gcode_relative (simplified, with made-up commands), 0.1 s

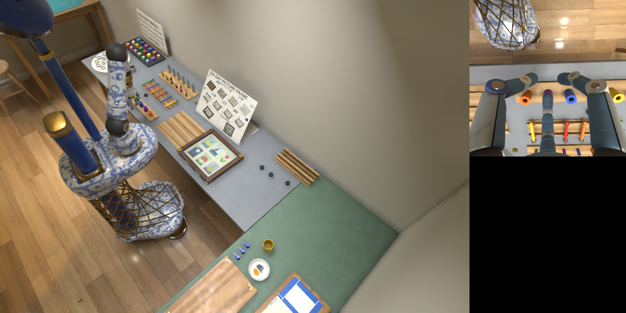R 215 344 930, -12 -1 -99, 41 91 -6, 35, tips 0 -26 147, 22 13 146, -22 13 146. Base. Camera -1 -1119 2186, 34 48 -81, 82 -57 0

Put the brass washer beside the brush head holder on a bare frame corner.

G91 G1 X23.4 Y-6.9 Z-0.2 A0.0 B-0.3 C-1.0 S35.8
